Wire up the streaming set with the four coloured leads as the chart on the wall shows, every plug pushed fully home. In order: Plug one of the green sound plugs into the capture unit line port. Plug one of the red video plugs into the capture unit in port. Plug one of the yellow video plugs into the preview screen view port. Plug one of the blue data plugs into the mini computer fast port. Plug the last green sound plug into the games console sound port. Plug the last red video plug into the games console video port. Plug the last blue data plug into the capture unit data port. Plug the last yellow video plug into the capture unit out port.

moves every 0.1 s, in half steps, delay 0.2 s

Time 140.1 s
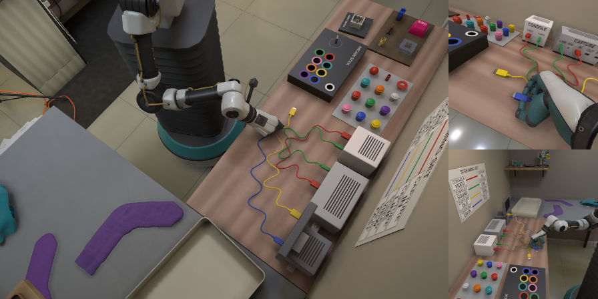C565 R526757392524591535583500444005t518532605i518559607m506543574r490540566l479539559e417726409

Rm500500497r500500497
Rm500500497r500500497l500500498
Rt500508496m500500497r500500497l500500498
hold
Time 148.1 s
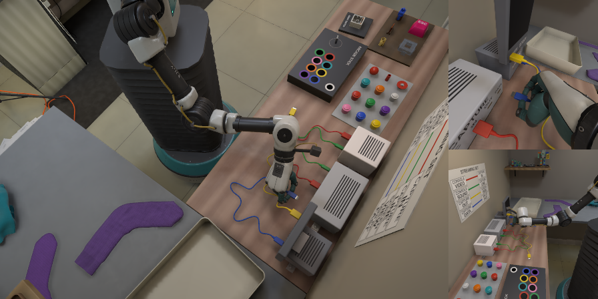C565 R536745316533591473443497418004t518533607i518559608m507545563r490543556l478542551e462717383

R518508488
R510502493
hold
R498496501
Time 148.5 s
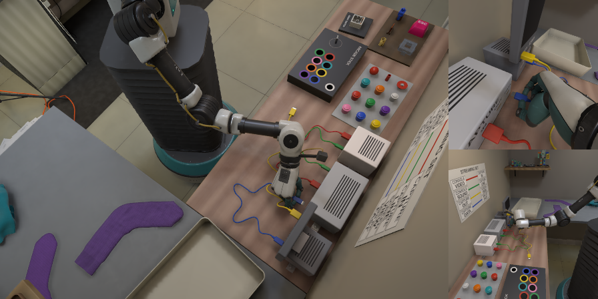C565 R539748313533590472444495417004t518533607i518559608m507545563r490543556l478542551e465716383

hold
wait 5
R501494497
R506494494
R507494493
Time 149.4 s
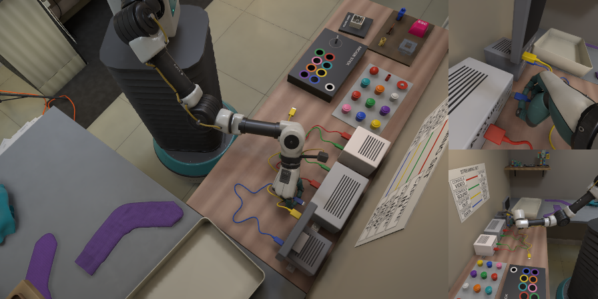C565 R540748313533590472444495417004t518533607i518559608m507545563r490543556l478542551e466715383

R508496494500502500500
R507498496
R506496498499502498500
R504496499t501510495i502489494
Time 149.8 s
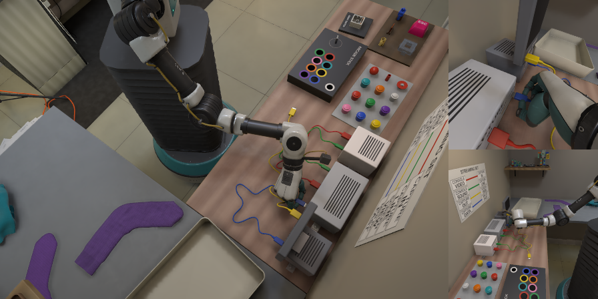C565 R541748311532590472444495418004t517533606i518559608m507545563r490543556l478542551e469714383

Rt502511494i503487493
Rt502513493i503486492
Rt503515492i503484490
Rt503516492i501483489
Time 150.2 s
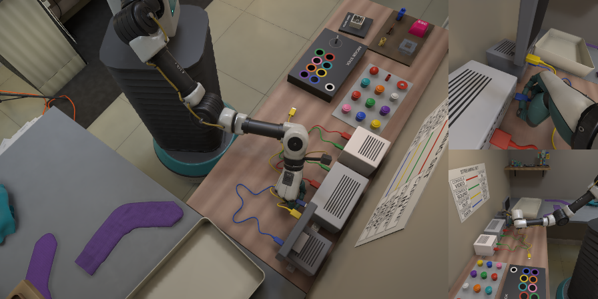C565 R542748311533590472443495418004t517533606i520559609m507545563r490543556l478542551e469713383

Rt503517491i501482488
hold
hold
hold
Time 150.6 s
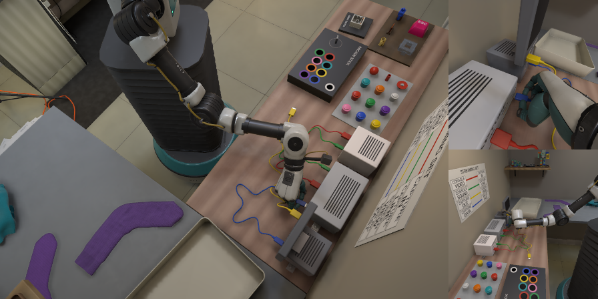C565 R542748311533590472443495418004t516533606i518560609m507545563r490543556l478542551e469713383

hold
hold
R503496501
R504496499500502500500
R506496498
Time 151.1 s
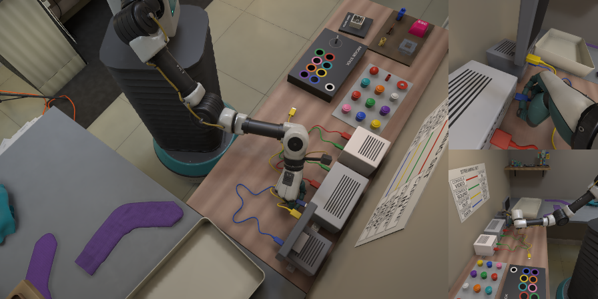C565 R542748311533590472443495418004t516533606i519560609m507545563r490543556l478542551e469713383

R506496498499502498500
R508496497
hold
R509494499499502498500
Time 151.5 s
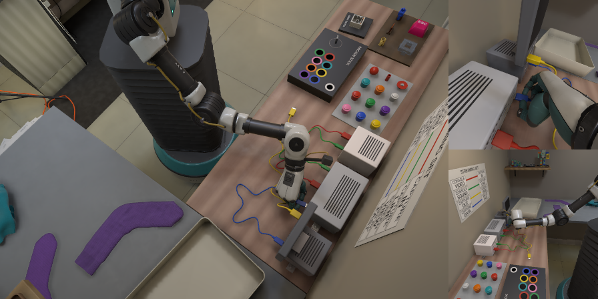C565 R542748310533590471442495419004t515533606i519560609m507545563r490543556l478542551e470713383

R511494498
R512494497
hold
R509496496500502500500
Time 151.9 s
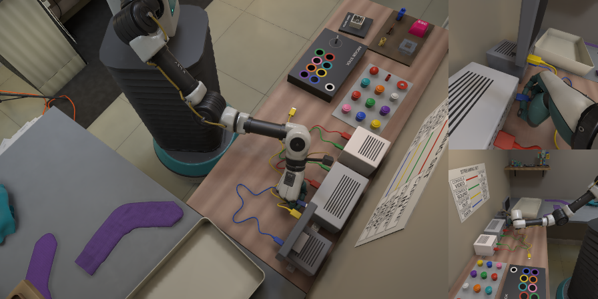C565 R543748310533590470441495419004t514534606i519560609m507545563r490543556l478542551e471712384

R509496496499502498500
R511496495
hold
R513494494499502498500
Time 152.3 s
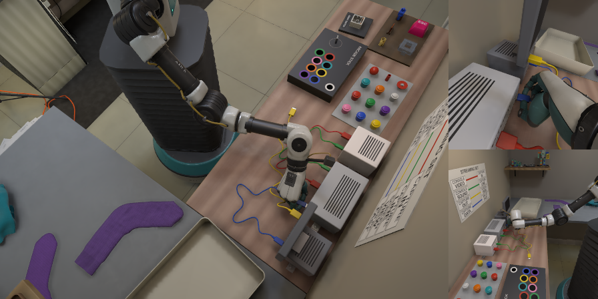C565 R543748310533589469440495420004t514534606i518560609m507545563r490543556l478542551e472711384

R511496495
R509494496
R507494496500502500500
R508494494
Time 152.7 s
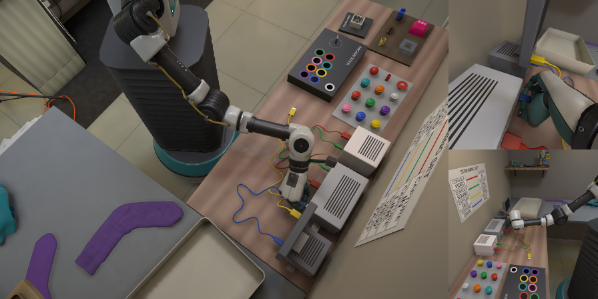C565 R545748309533589469439495421004t515533606i519560609m507545563r490543556l478542551e474710384

R510494493499502498500
hold
hold
R502494499i503482489
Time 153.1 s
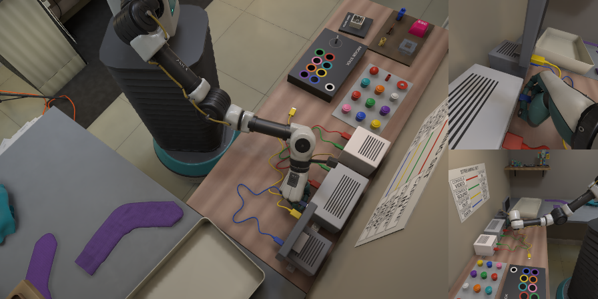C565 R545748309532589468438495422004t514534606i518560609m507545563r490543556l478542551e475709384

R496496505t505512494i503487492m500500502r500499502l500499501
R495496506t504503498i500497496m500499506r500498506l501498505
R496492505t502496502i497505499m500497509r500497507l500499506
R496482505t501495502i495506499m500499508r500498507l501498507
